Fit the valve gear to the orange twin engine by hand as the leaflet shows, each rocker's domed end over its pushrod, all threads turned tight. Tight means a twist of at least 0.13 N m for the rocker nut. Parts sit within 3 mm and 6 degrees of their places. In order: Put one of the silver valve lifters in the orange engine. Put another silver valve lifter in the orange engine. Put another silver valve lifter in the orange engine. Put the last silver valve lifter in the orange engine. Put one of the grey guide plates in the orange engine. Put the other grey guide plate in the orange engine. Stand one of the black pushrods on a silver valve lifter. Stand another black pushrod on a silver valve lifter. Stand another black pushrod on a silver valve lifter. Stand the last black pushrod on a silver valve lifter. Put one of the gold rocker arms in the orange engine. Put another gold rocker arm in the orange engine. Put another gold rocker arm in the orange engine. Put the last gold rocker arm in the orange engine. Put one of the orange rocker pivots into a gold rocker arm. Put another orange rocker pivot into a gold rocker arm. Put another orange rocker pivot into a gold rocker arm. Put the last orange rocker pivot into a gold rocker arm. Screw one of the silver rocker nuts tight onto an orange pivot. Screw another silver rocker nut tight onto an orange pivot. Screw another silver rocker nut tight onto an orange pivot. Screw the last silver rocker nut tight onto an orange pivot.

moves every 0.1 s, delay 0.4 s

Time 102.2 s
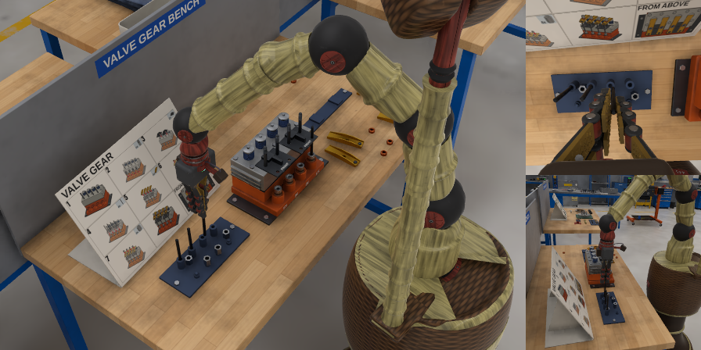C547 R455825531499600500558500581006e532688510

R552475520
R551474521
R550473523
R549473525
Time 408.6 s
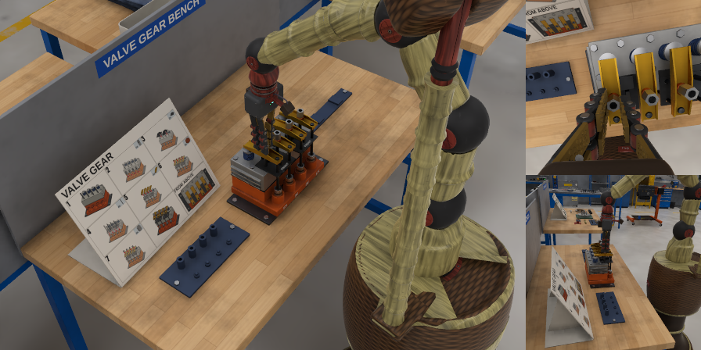C547 R493807569500600500567500574016e562678516

R502498500500560501500
R502498500500554501500
R502498500500542501500
R502498500500532501500
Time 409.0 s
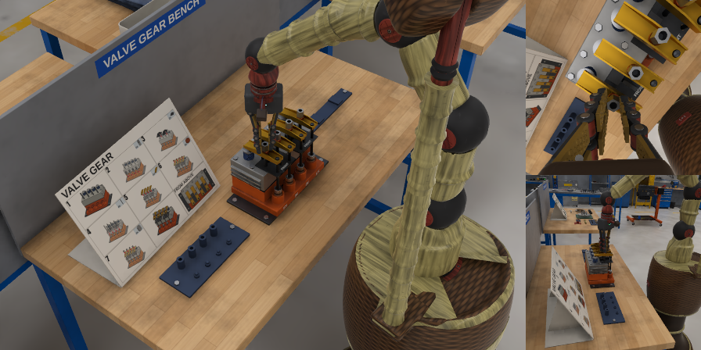C547 R493807569500600500599500490016e561678516

R502498500500528501500
R501498500500527501500
R501498500500527501500
R501498500500522500500
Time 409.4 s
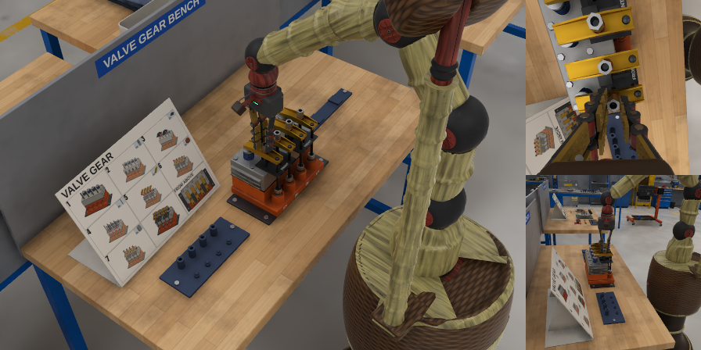C547 R493807569501600500567500426016e561678516

R501498500500512500500
hold
hold
hold
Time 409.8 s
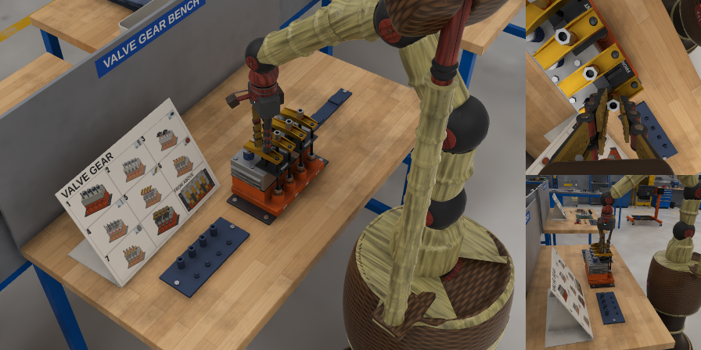C547 R493807569500600500535500406016e561678516

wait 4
R501498500500509501500
R501498500500517501500
R501498500500522501500
R501498500500521500500
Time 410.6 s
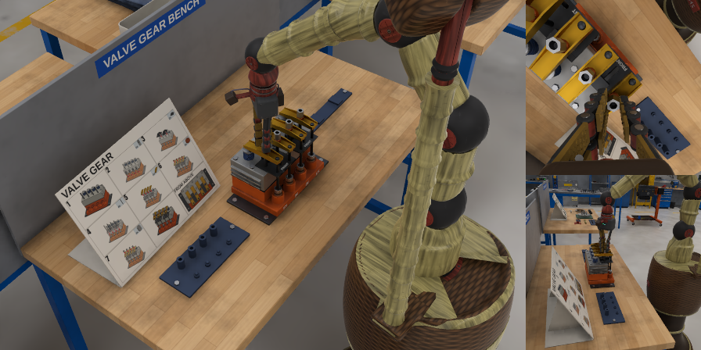C547 R493807569501600500525500403016e561678516

R501498500500514500500
hold
R501498500
hold
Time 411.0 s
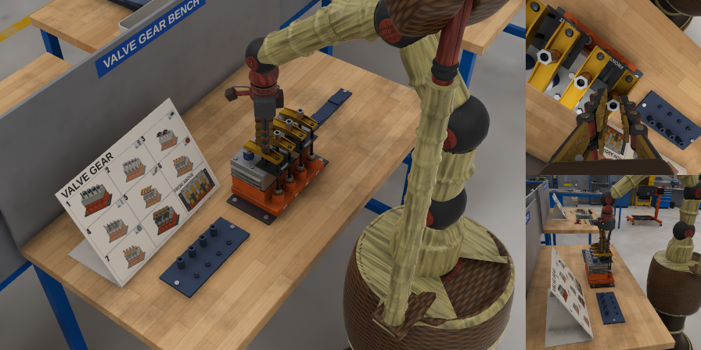C547 R493807569500600500504500400016e561678516

hold
R501498500500502501523
hold
hold
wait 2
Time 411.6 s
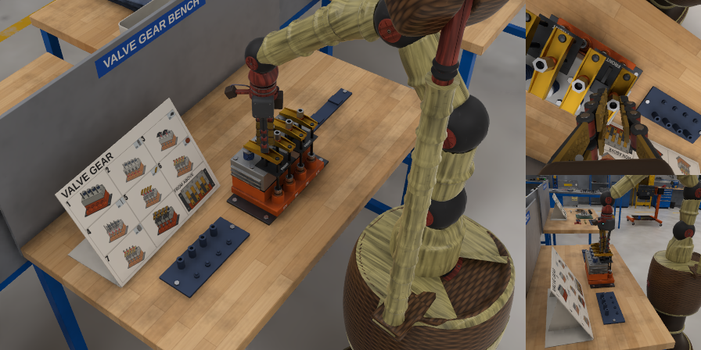C547 R493807569501600500496500400016e561678516

R502499500500500500500
hold
hold
R501497500
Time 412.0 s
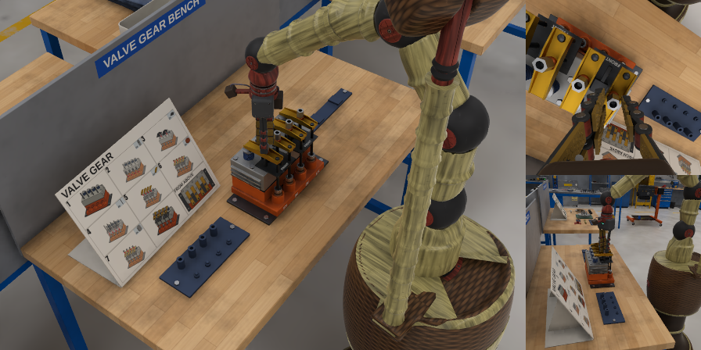C547 R493807569500600500495500400028e561678516

R501495500
R502490500
R503483500
R507478500500493500500
R514476501500481500500
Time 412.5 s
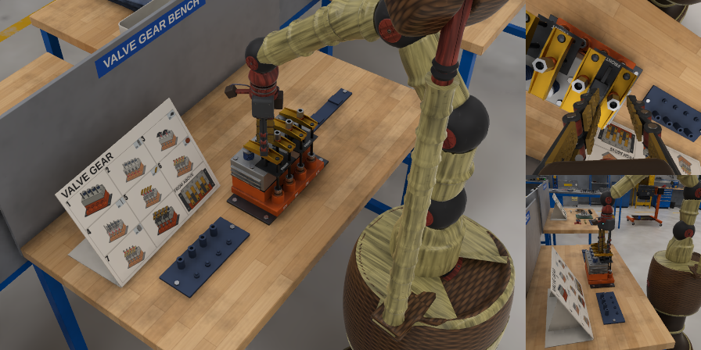C547 R493807569500600500495500400040e561678516

R519478502500467500500
R519480502501455500500
R518484502501448499500
R518485502500447499500
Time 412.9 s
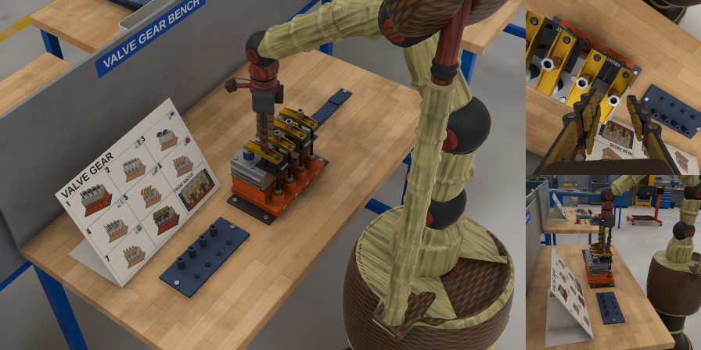C547 R493802569500600500498500400040e564676514

R517486502500448499500
R518487502500449499500
R518487502500449499500
R518487502500449499500
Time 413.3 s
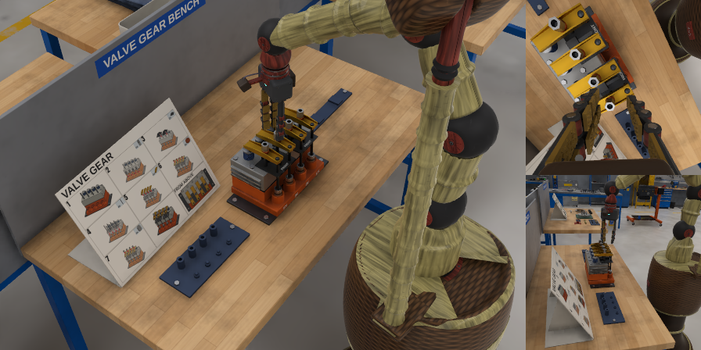C547 R499795570499600501544501410040e571674510

R518487502501448500500
R518487502501448500500
R518486502500448499500
R519486503500447499500
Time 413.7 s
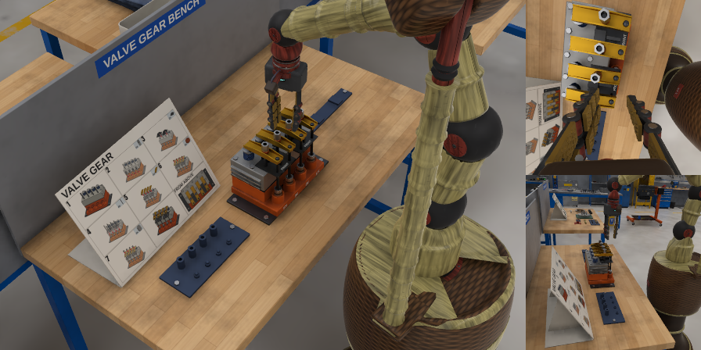C547 R506790571500600500592500461040e576672507

R519486503500453499500
R519486502501465499500
R516489501500479499500
R511492501500490500500
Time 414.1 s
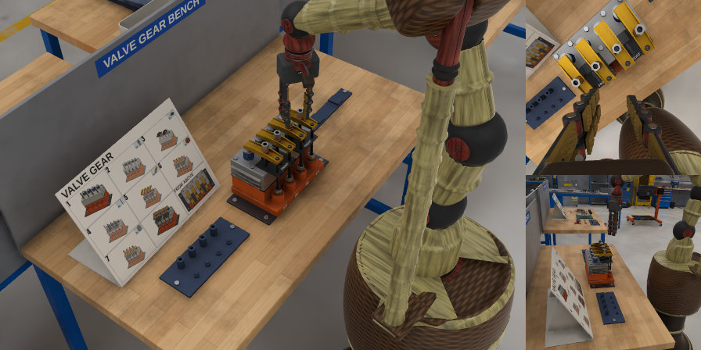C547 R513784572499600500592501540040e580671503

R506496501
hold
R501499500500500499500
hold
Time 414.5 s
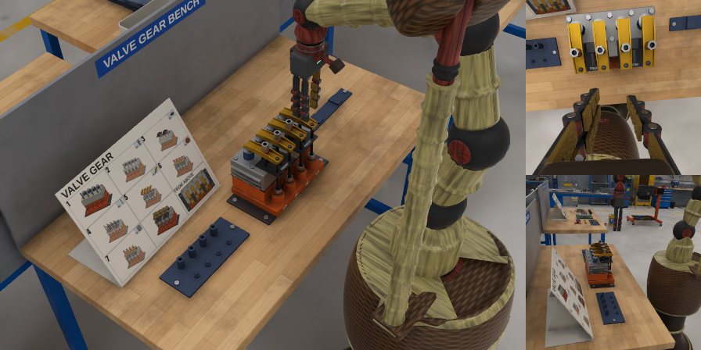C547 R520780573500600500562500579040e584671499

hold
hold
hold
hold
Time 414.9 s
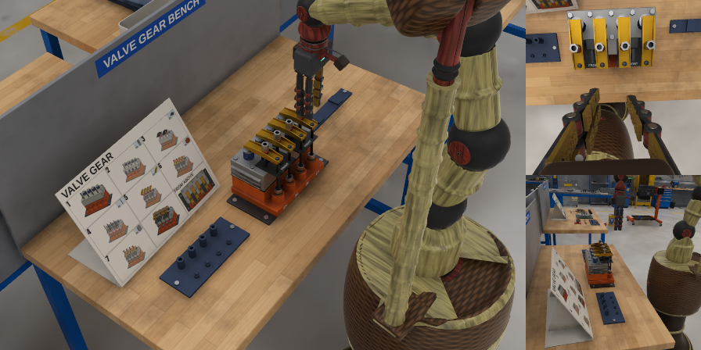C547 R521779574499600500558501582040e584671499

hold
hold
hold
hold
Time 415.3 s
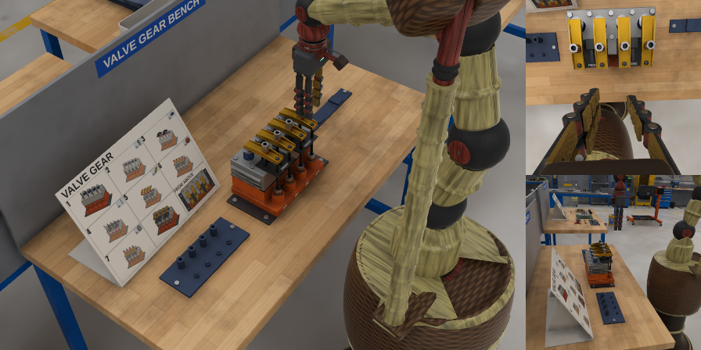C547 R521779574500600500558500582040e584671499

hold
hold
hold
hold
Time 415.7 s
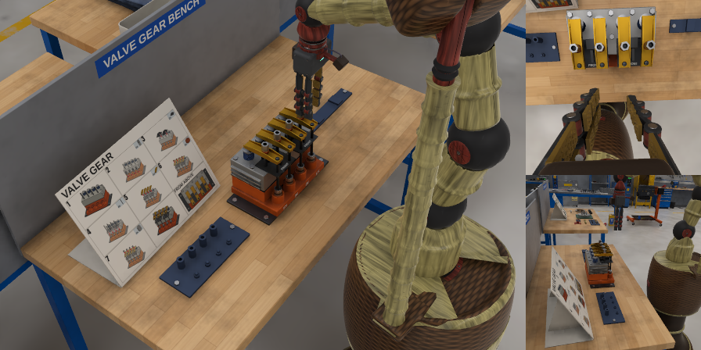C547 R521779574500600500558500582040e584671499

done
